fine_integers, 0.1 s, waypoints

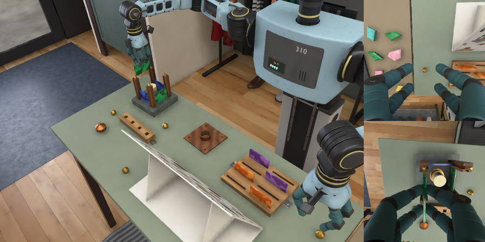R 307 -575 201, 0 0 -100, -7 100 0, 0, tips 19 -7 130, 19 8 131, -19 7 130, -19 -8 130. L 476 322 252, 0 0 -100, 0 -100 0, 34, tips 19 25 131, 19 -25 131, -19 -25 131, -19 25 131. Base. Camera 902 434 895, -45 -59 -67, -74 67 -10
30665,-57504,20141,1088,-31365,25,0,1853,-705,13041,1857,796,13074,-1857,730,13049,-1857,-777,13006,47585,32225,25154,-31401,-2,32,3387,1856,2510,13120,1857,-2498,13110,-1857,-2499,13110,-1857,2479,13110,0,0,0

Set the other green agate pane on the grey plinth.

30674,-57518,19054,1113,-31375,22,0,1903,857,12270,1857,-1698,11578,-1857,-1658,11684,-1857,1510,11618,47576,32233,25152,-31408,0,16,3296,1856,2469,13129,1857,-2478,13143,-1857,-2478,13143,-1857,2547,13142,-7,19,5
